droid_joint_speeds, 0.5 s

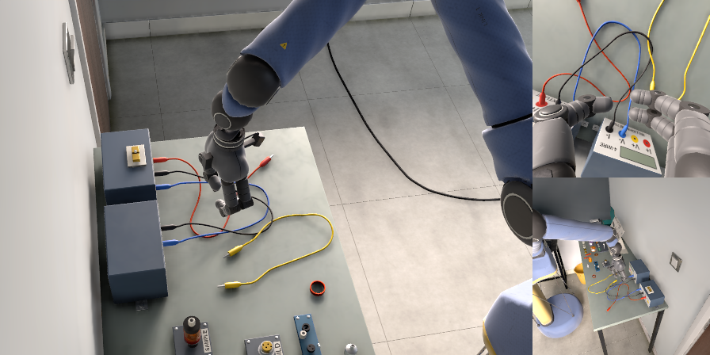R joints -3 127 -10 121 -57 20 30, 532 -624 106, 6 -5 -100, -11 99 -5, 24, tips 0 -24 159, 15 22 160, -15 23 160. Torso joints 566. Base. Camera 882 181 1248, -31 -55 -77, -90 42 6

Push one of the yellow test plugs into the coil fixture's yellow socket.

[-0.29, -0.06, 0.20, 0.18, 0.07, -0.13, 0.14, 0.84, 0.000, 0.000, 0.000, 0.000, 0.000, 0.000, 0.000, 0.000, 0.000, 0.000, 0.000, 0.000, 0.000]
